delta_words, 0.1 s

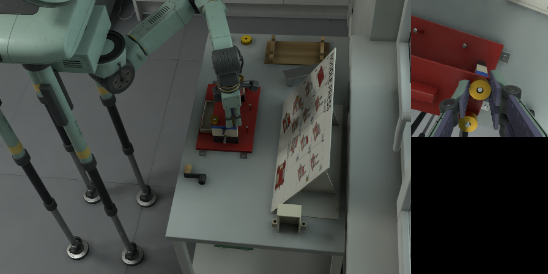R -72 1426 1127, 0 100 0, 14 0 -99, 24. Base. Camera 1560, -9 80 59, 99 11 0

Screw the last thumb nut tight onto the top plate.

R right 0 cw 29 close 9 B500500500
